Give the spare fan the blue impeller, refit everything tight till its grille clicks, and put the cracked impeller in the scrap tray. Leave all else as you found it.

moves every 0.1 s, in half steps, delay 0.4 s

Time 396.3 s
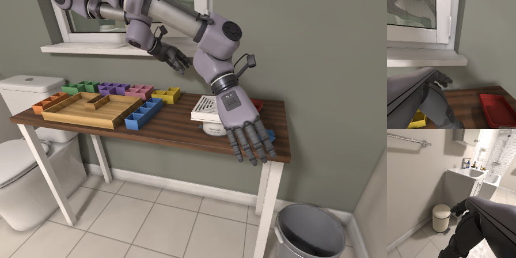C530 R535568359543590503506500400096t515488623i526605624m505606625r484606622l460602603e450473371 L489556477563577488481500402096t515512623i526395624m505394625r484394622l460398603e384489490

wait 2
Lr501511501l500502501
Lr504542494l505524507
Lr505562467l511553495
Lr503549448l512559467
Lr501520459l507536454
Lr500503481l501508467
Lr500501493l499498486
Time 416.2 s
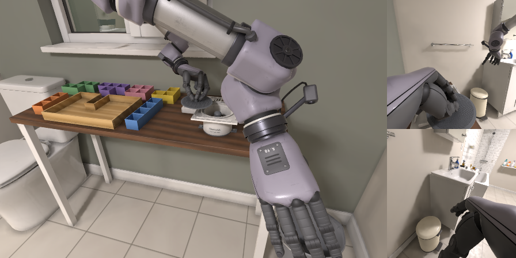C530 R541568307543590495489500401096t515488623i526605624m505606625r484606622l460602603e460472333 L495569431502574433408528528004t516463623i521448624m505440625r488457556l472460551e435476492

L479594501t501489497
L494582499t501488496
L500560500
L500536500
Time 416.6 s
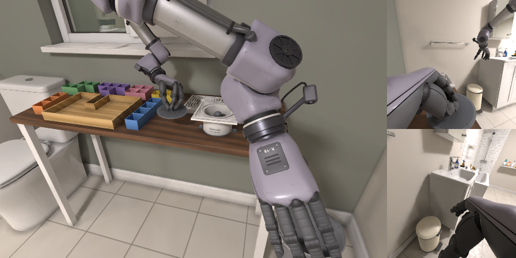C530 R541568307543590495489500401096t515488623i526605624m505606625r484606622l460602603e460472333 L474583433503574432408529528004t516463624i521448625m505440625r488457556l472460551e426482483

L499520502
Lt500492497i500502499m500507497
hold
Lt500490497m500508497
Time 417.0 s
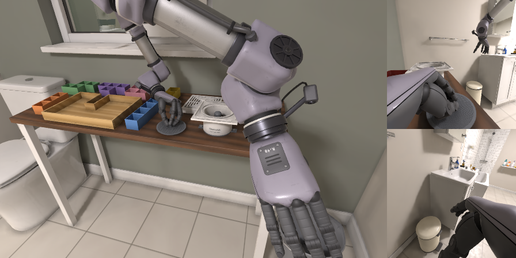C530 R541568307543590495489500401096t515488623i526605624m505606625r484606622l460602603e460472333 L474595432503573432408529528004t516463624i521448625m505440625r488457556l472460551e437490472

Li500503499
L499502502t500495499i500502500m500504499
L499500502t500501500i500499500m500500499
Lm500499500
Lt500501500
L500500500t500501500i500499500m500499500
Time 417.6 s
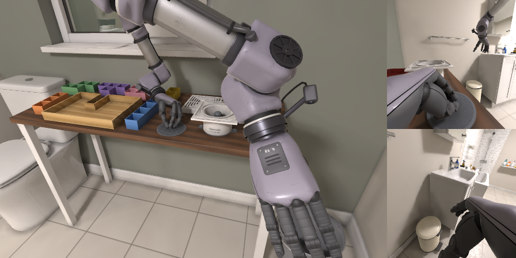C530 R541568307543590495489500401096t515488623i526605624m505606625r484606622l460602603e460472333 L474597432502573432408529528004t516463624i521447625m505440626r488457556l472460551e441492469

Lt500502500i500498500m500499500
Lt500506499i501493500m500495499r500500501l500500501
L500498500t499512500i502484500m500492499r500501505l500501504
L502486501503508499500t498517500i502482500m500490500r500503506l500501504
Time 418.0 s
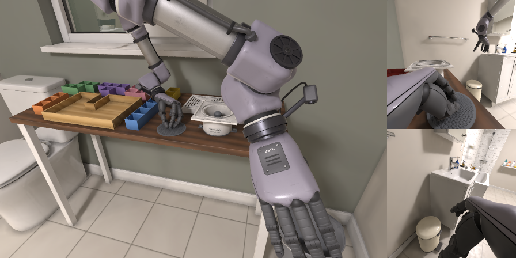C530 R541568307543590495489500401096t515488623i526605624m505606625r484606622l460602603e460472333 L473597432502574432408529528007t516464624i521446625m505438626r488457556l472460551e440492469

L504466500506520501500t498516500i501489500m500495500r500502507l500501504
L511446501512540499500t499507500i500497500m500499500r500501505l500501504
L520432496515558496500t500498501i500501501
L530430492517570493500t500495501r500500502l500501503
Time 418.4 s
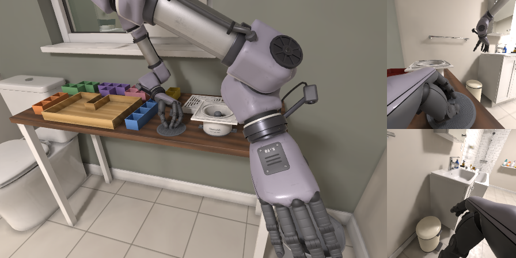C530 R541568307543590495489500401096t515488623i526605624m505606625r484606622l460602603e460472333 L474596432502574432408529528024t516472623i522435625m505431625r488458559l472460554e438491471

L539428488519584489500
L545436489520592485500t500498500
L554446490520596481500
L555458491517596479500
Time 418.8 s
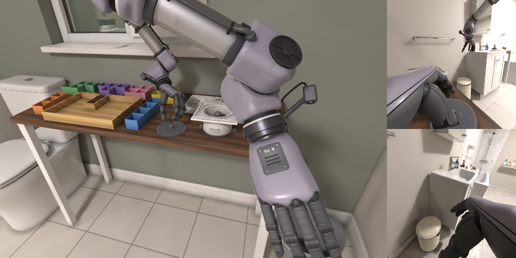C530 R541568307543590495489500401096t515488623i526605624m505606625r484606622l460602603e460472333 L475587432486579440419526553039t515482624i523428625m505428625r489460565l473461558e432484482

L558464490513598477500
L558470490510598476500
L561476489504598473500
L562482490500598473500
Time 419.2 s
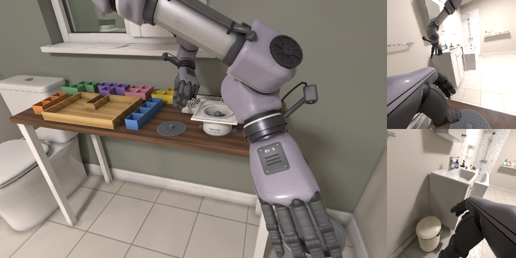C530 R541568307543590495489500401096t515488623i526605624m505606625r484606622l460602603e460472333 L484573431464589473479520596034t515478624i523429626m505428625r489460566l473462560e444483484

L564488491496598476500
L566494492493598479500
L571506492487596480500
L565526494485588484500
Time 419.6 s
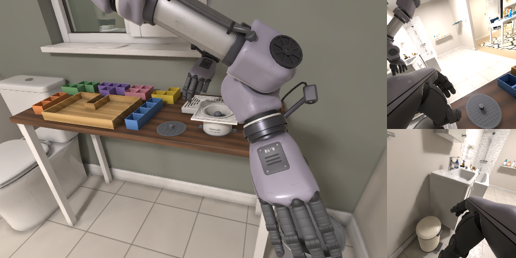C530 R541568307543590495489500401096t515488623i526605624m505606625r484606622l460602603e460472333 L497567431474597501549512587034t515478624i523429626m505428625r489460566l473462560e456492468

L547552494486574487500
L527568495488554492500
L508564497495530497500
L502552496
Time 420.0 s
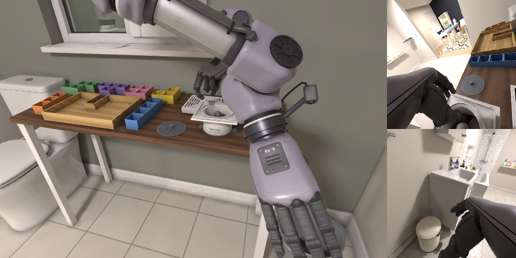C530 R541568307543590495489500401096t515488623i526605624m505606625r484606622l460602603e460472333 L510567431492599506590504544034t515478624i523429626m505428625r489460566l473462560e465495452

L497542496
L497530496
hold
hold
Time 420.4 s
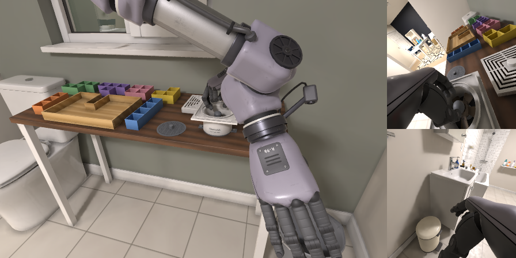C530 R541568307543590495489500401096t515488623i526605624m505606625r484606622l460602603e460472333 L518580430500600501600500506034t515478624i523429626m505428625r489460566l473462560e475494437

hold
hold
Lm500499501
hold
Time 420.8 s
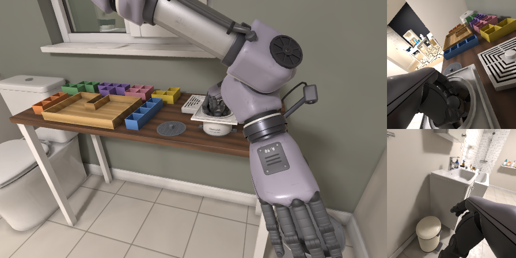C530 R541568307543590495489500401096t515488623i526605624m505606625r484606622l460602603e460472333 L518585430500600501600500506034t515478624i523429626m505429625r489460566l473462560e477494435

L498502499
L496502498
hold
Lm500498500
L498502499
Lt500499500i500501500m500499500
Lt500496500i500505500m500504500
Lt500495500i499506500
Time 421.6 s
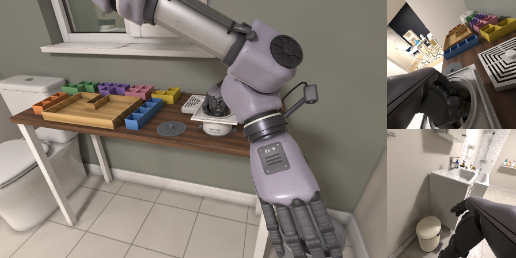C530 R541568307543590495489500401096t515488623i526605624m505606625r484606622l460602603e460472333 L518585430500600501600500506033t515478624i523429626m505430625r489460566l473462560e477494435

Lt500495500i499506500m500505500
Lt500501500i499506500m500505500
Lt500501500i499506500m500505500
Li499506500m500505500
Lt501489498i500505498m500503498r500500499l500500499
Lt502475492i499511495m500509495r500500497l500500497
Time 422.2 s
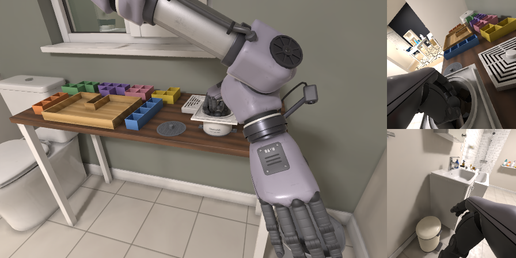C530 R541568307543590495489500401096t515488623i526605624m505606625r484606622l460602603e460472333 L517585430500600501600500506023t515474625i522437626m505436625r489460566l473462560e477494435

Lt504463485i499517492m500515492
Lt504464484i499518492m500516492r500500497l500500498
Lt505464485i498520492m500517492r500500497l500500498
L500500500498496499500t505465485i498519492r500500497l500500498
